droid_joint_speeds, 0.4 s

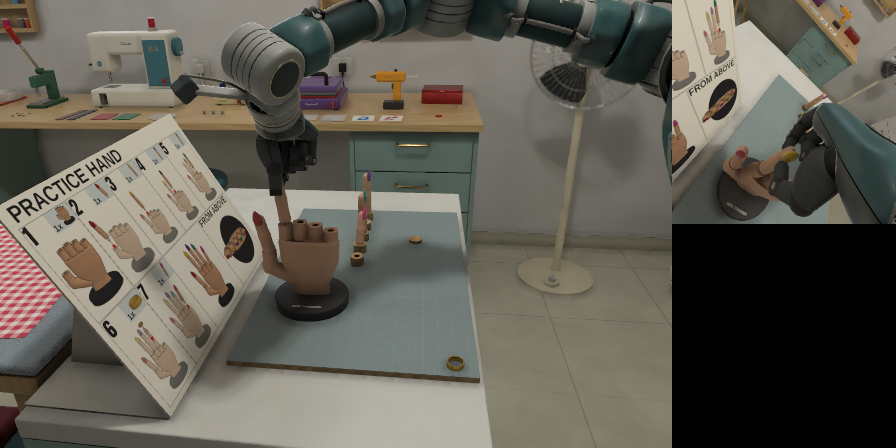R joints 107 7 -114 67 91 -107 138, 611 -52 1009, -2 -1 -100, 8 -100 1, 5, tips 18 33 106, 18 59 108, 6 46 62, -10 44 55, -22 42 50. Torso joints 672. Base. Camera 417 657 1290, 15 -90 -42, -99 -15 -3

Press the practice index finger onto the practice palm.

[-0.06, 0.00, -0.01, 0.00, -0.03, 0.04, 0.03, 1.00, 0.000, 0.000, 0.000, 0.000, 0.000, 0.000, 0.000, 0.000, 0.000, 0.000, 0.000, 0.000, 0.000, 0.000, 0.000, 0.000, 0.000, 0.000, 0.000]
